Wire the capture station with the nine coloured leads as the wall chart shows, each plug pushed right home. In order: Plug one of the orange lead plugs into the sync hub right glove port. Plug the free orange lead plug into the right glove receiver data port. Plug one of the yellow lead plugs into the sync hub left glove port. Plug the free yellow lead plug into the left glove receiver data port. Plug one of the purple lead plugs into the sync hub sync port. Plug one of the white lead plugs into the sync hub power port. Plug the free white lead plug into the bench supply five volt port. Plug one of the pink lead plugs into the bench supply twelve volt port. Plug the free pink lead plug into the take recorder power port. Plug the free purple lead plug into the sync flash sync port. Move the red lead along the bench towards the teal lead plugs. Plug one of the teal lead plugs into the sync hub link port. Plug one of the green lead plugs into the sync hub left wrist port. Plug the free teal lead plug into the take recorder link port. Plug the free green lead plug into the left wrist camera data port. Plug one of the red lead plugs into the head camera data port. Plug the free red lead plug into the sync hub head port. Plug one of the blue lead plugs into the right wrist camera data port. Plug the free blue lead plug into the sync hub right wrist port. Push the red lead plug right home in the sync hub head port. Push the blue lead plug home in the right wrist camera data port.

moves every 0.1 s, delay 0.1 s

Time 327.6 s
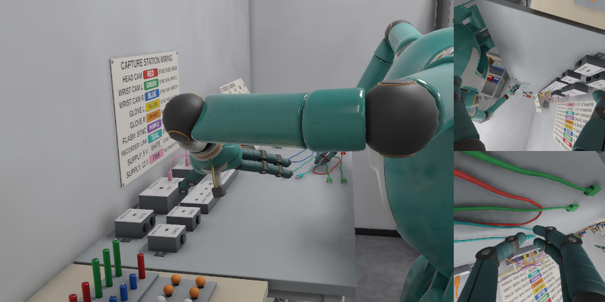C514 R573609647440567456526465410008t500488645i512512647m488512646e636504649 L496567462530567568405525517126t500601626i512398629m488398628e545525390

R498511499496504497500t500505500i500495500m500495500
R499510499t500505500i500495500m500495500
R499509498499501500500i500495500m500495500
R497505492t500503499i500497499m500497499
R495504485t500508496i500493497m500494497
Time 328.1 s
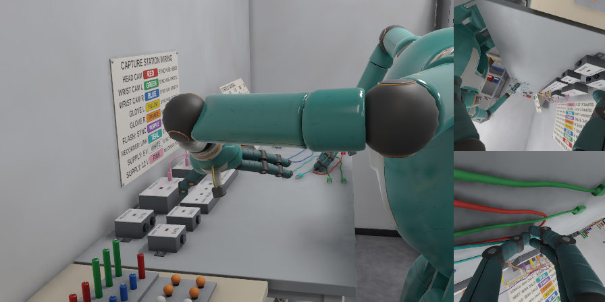C514 R572613647440567456520460411000t500494646i512506646m488506647e633507650 L496567462529567568405525517126t500601626i512398629m488398628e545525390

R492504480t500512494i500492497m500491496
R491504478t500506497i500498500m500496498
R490504476t500502500i500501502m500499500
R490504475t500503499i500500502m500499500
R490504475t500509496i500496500m500495498
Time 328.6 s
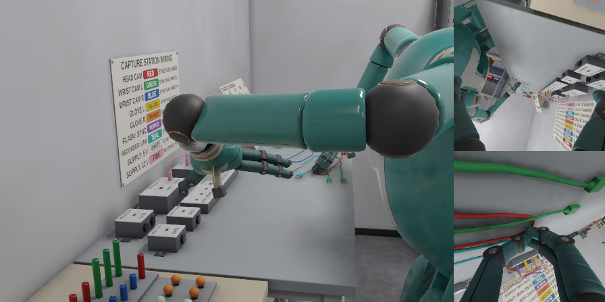C514 R569613636440567456520460411000t500495645i512502644m488504646e633507650 L496568462530567568405525517126t500601626i512398629m488398628e545525390

R490504475t500512494i500494498m500492496
R490504475
R490504475
R490504475i500495499
R491504475
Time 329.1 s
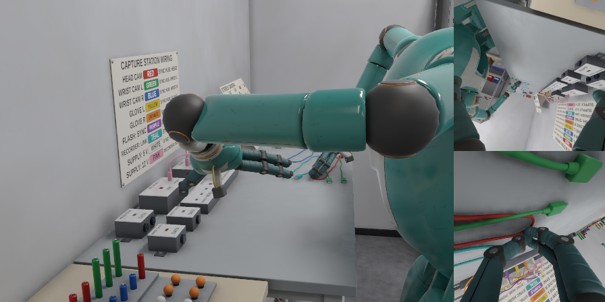C514 R564613623440567456520460411000t500497645i512501643m488503645e632507650 L496568462530567568405525517126t500601626i512398629m488398628e545525390

R493504478
R494504482
R496504489
R499504495
hold
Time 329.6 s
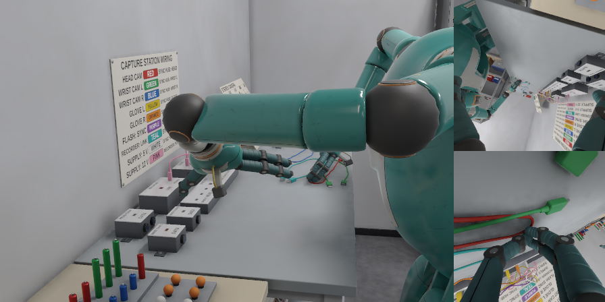C514 R561613615440567456520460411000t500497645i512501643m488503645e631509651 L496567462530567568405525517126t500601626i512398629m488398628e545525390

hold
R500504497
R497504491
R494504485
R491504479e491507502
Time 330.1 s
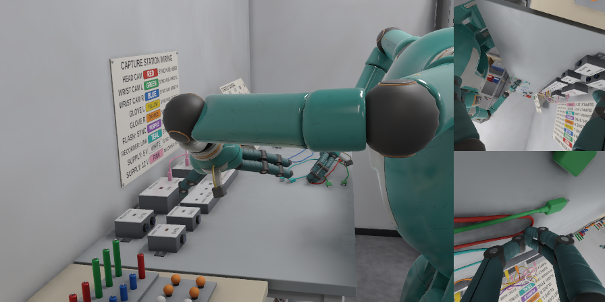C514 R560613612440567456520460411000t500497645i512501643m488503645e630510651 L496567462530567568405525517126t500601626i512398629m488398628e545525390

R490503476
R491503478
R493503482
R497503489
hold
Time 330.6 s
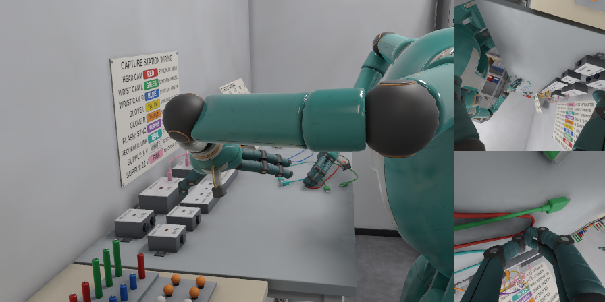C514 R556613602440567456520460411000t500497645i512501644m488503645e628513651 L496567462529567568405525517126t500601626i512398629m488398628e545525390

hold
R500503499
hold
hold
hold
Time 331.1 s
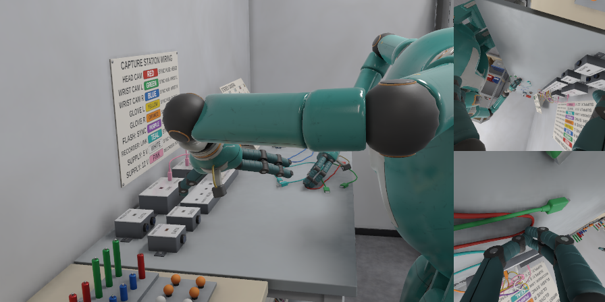C514 R556613602440567456520460411000t500497645i512501644m488503645e628513651 L496567462529567568405525517126t500601626i512398629m488398628e545525390

hold
hold
hold
hold
hold
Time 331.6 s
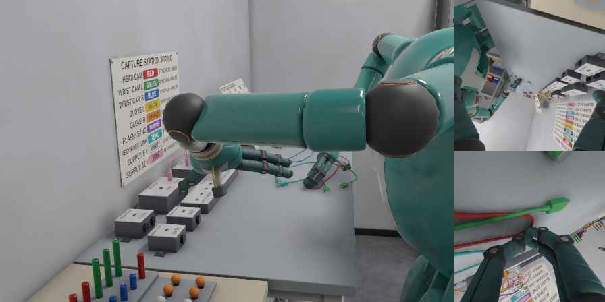C514 R556613602440567456520460411000t500497645i512501644m488503645e628513651 L496567462530567568405525517126t500601626i512398629m488398628e545525390

R502502503
R503501506t500506496i500498500m500497498
R505500509t500494499i500508501m500507500
R506497511t500483501i500516501m500516501
R505488510t500482502i500518502m500517502
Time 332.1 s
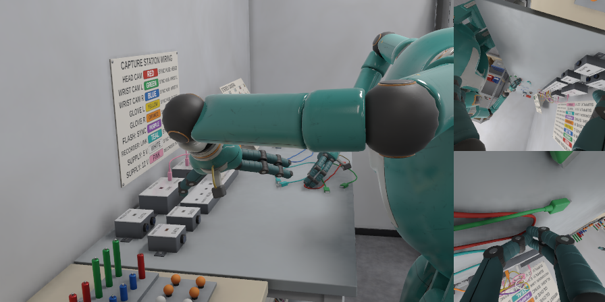C514 R558613605440567456520460411000t500494644i512505645m488506645e629511651 L496567462530567568405525517126t500601626i512398629m488398628e545525390

R504480508
R504479506
R504482506
R505489511501497500500m500501500
R506495519502494500500
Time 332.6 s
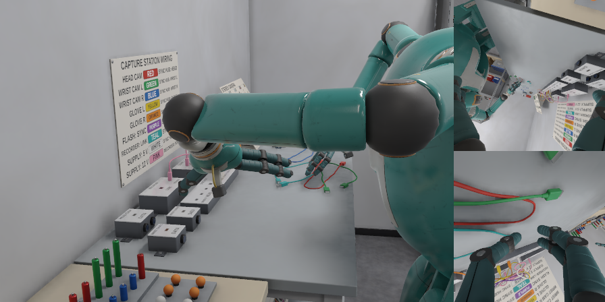C514 R560603610440567456522461411026t500478646i512521647m488521647e636503649 L496567462529567568405525517126t500601626i512398629m488398628e545525390

R510498531504490499500
R514498540506487499500
R518497547507486498500
R518496549507485499500
R518496550507485499500
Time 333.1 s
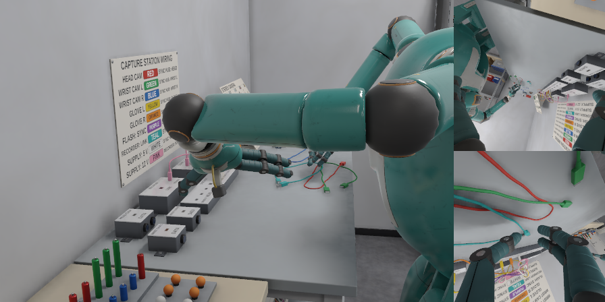C514 R566601630451572451540468414026t500478646i512521647m488521647e639500647 L496567462529567568405525517126t500601626i512398629m488398628e545525390

R518496550506485499500
R517496549506485499500
R516497548507485499500
R515499546506487499500
R514502542505489500500
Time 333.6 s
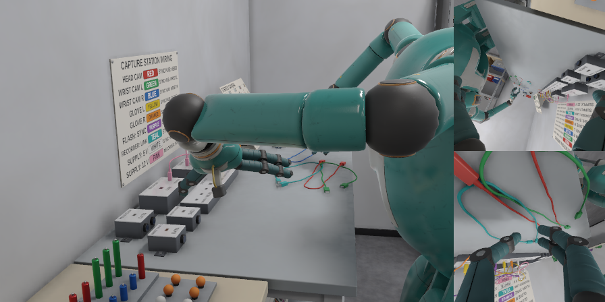C514 R576599660468579448564478427027t500478646i512521647m488521647e634504649 L496567462529567568405525517126t500601626i512398629m488398628e545525390

R511507535504493500500e482514506
R508512529e481515506
R505512521
R505511513
R502503508
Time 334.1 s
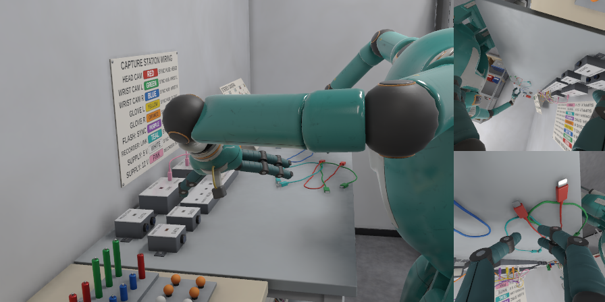C514 R580604674471581449569480430027t500478646i512521647m488521647e625512651 L496568462530567568405525517126t500601626i512398629m488398628e545525390

hold
hold
hold
R500505500
R501509501
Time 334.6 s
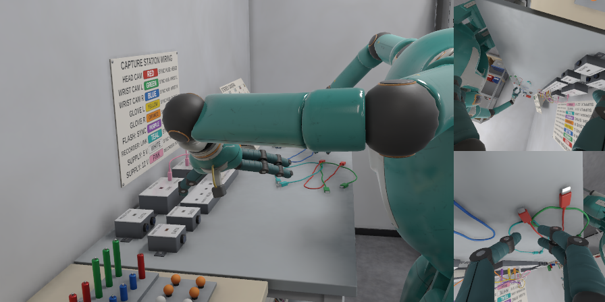C514 R580605675471581449569481430027t500478646i512521647m488521647e625513652 L496567462530567568405525517126t500601626i512398629m488398628e545525390

R502512501500499500500
R502513501
R502514500
R501512500
R500510500
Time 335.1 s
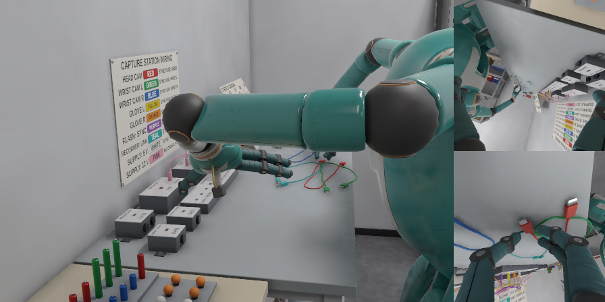C514 R581612675471581449569480431027t500478646i512521647m488521647e622518652 L496567462530567568405525517126t500601626i512398629m488398628e545525390

R500508501
hold
R502506499
Rt500496501
hold
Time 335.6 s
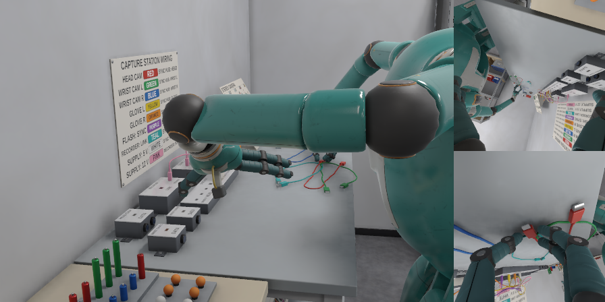C514 R581613676470581449570482430024t500481644i512521647m488521647e622519652 L496568462530567568405525517126t500601626i512398629m488398628e545525390

Rt500501501i500496500m500495500
Rt500502501i500495500m500494500
Ri500495500m500494500
Rt500503501i500494500m500494500
Rt500503501i500494500m500494500
Rt500504501i500494500m500494500
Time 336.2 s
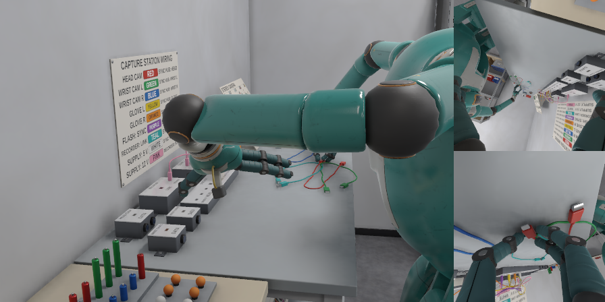C514 R581613676471581449569481430016t500484645i512518647m488514647e622519652 L496568462530567568405525517126t500601626i512398629m488398628e545525390

Rt500505500i500493499m500494499
Rt500505500m500494499
Rt500501500m500494500
Rt500503499i500496499m500498499
Rt500507497i500493498m500497498
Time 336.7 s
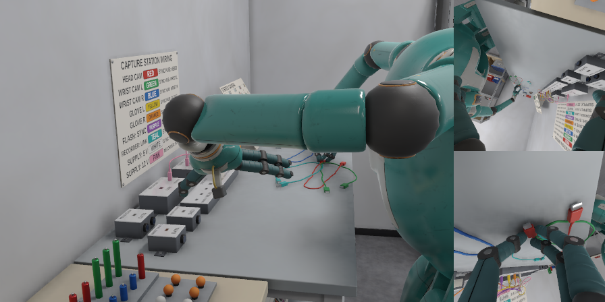C514 R581613675471581448569480430007t500488646i512517647m488507647e621519652 L496568462530567568405525517126t500601626i512398629m488398628e545525390

Rt500511495i500490497m500495497
R500505501m500494497
R500500500i500489497m500494497
R500494499t500507497
R498486498i500487496
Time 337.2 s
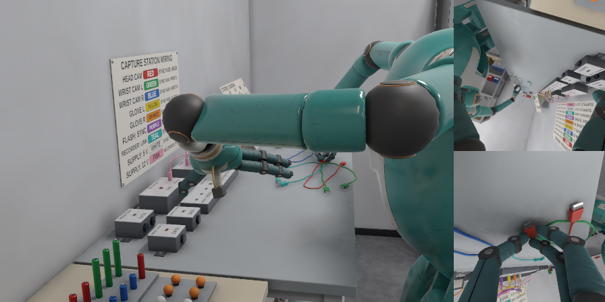C514 R581612675472581449569480431004t500491644i512517647m488506646e622518652 L496567462530567568405525517126t500601626i512398629m488398628e545525390

R495481496t500504499i500489497m500497499
R489486489
R482493482t500505498
R478498479i500490497m500498499
R478500478
